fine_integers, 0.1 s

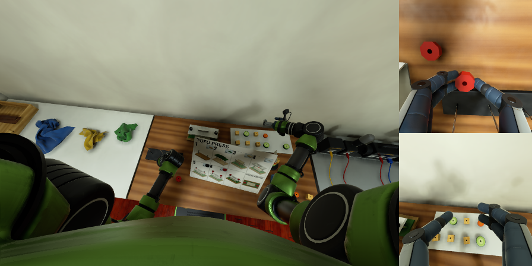R 601 -354 242, 72 11 -69, 15 -99 0, 45, tips 0 -32 145, 12 31 147, -12 31 147. L 327 217 42, 1 -2 -100, 13 99 -2, 25, tips 0 21 144, 12 -21 146, -12 -21 146. Base. Camera 98 6 956, 47 5 -88, 10 -99 0
60080,-35373,24188,-28251,-2103,-12131,4518,0,-3171,14524,1151,3051,14653,-1152,3062,14683,32705,21703,4154,1963,31237,-274,2510,0,2140,14413,1152,-2064,14600,-1151,-2096,14615,0,0,0

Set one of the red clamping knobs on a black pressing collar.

60082,-35429,24206,-28202,-2095,-12234,4551,0,-3178,14519,1151,3086,14659,-1151,3096,14689,33252,20167,6685,-822,30506,-1640,1046,0,353,13711,1151,-624,14104,-1152,-504,14026,-9,-10,-1
